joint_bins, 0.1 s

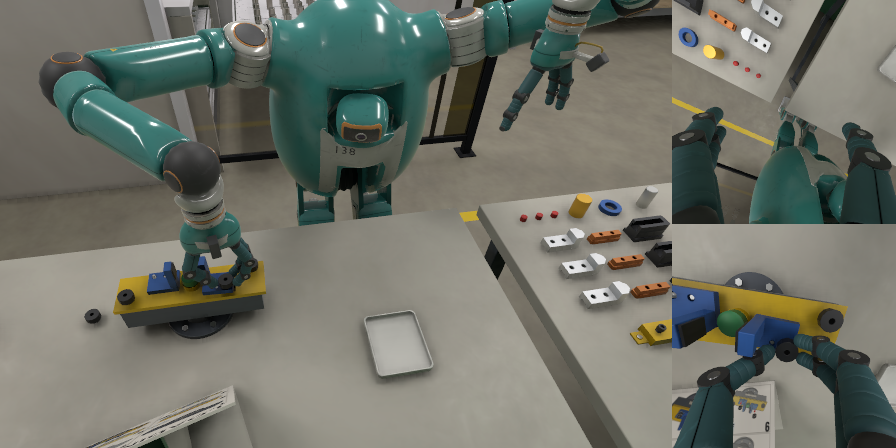R joints 82 83 -68 109 -83 85 124, 438 -320 965, 0 0 -100, -19 98 1, 21, tips 0 -19 145, 12 19 146, -12 21 147. L joints 110 95 -61 128 -55 102 -1, 300 270 1152, 1 0 -100, 42 -91 1, 126, tips 0 75 145, 12 -74 147, -12 -74 147. Torso joints 470. Base. Camera 918 -227 1548, -70 15 -70, 19 98 2

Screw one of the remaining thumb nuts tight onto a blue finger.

127 127 129 127 128 129 103 62 128 127 128 128 130 128 128 128 128 128 128 128 128 128 128 128 255 128 128 128 128 128 128 128 128 128 128 128 128 128
